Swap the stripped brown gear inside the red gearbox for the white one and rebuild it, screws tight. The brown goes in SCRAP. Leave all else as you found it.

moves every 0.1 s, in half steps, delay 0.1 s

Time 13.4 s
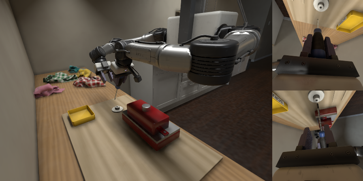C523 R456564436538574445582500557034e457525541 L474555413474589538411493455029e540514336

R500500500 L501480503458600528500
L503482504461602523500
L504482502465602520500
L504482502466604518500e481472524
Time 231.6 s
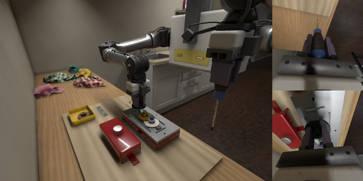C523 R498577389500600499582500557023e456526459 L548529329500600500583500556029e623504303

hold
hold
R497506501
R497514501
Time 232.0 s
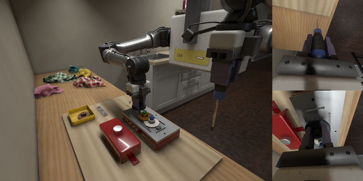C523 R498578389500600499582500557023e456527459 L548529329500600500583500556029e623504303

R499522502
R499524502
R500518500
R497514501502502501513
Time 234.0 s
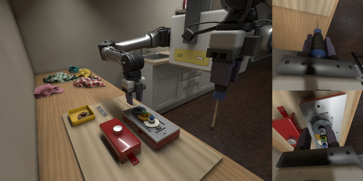C523 R489575393500600500582500557040e453524467 L548529329500600500583500556029e623504303

R413528550
R415536551
R416536549
R414536548
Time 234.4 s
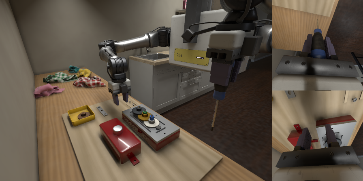C523 R471581404500600500583500556040e451525482 L548529329500600500583500556029e623504303

R413534550
R413534550
R418534549
R427530542
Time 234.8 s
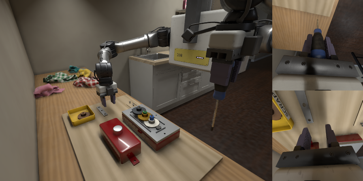C523 R454589414500600500583500556040e451527494 L548529329500600500583500556029e623504303

R444522531e501498523
R464514519
R484506509
hold
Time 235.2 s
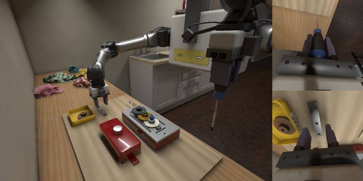C523 R445592418500600500582500557040e451527498 L548529329500600500583500556029e623504303

R500500500
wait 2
R500508500
R501516498
R501528498
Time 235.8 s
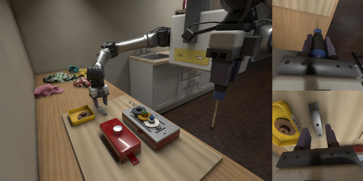C523 R445593418500600500583500556040e451528498 L548529329500600500583500556029e623504303

R501534498
R500536500
R498530499
R501522498
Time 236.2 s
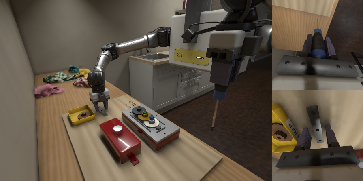C523 R445600418500600500583500556040e452531497 L548529329500600500583500556029e623504303

R501512498
R500506500
hold
hold
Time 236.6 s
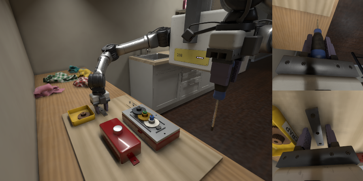C523 R445602418500600500583500557040e452532496 L548529329500600500583500556029e623504303

R500500500500502500460
hold
R500500500500500500500
hold
hold
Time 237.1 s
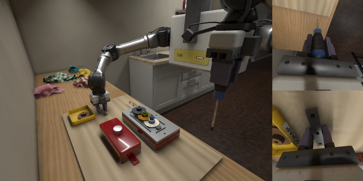C523 R445602418500600500583500556022e452532496 L548529329500600500583500556029e623504303

hold
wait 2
R500490500
R501478498
R505458496
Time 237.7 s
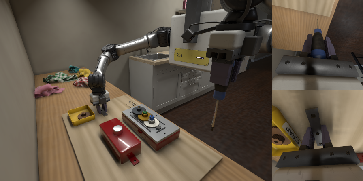C523 R445601418500600500583500556021e452532497 L548529329500600500583500556029e623504303

R515446490
R534442475
R555444462e494478465
R574446449e494474453
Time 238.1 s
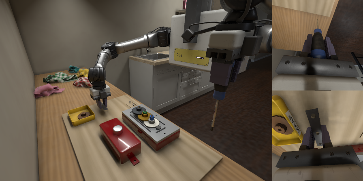C523 R450590415500600500583500556021e451527494 L548529329500600500583500556029e623504303

R584448443
R586450443
R587452443
R587456441
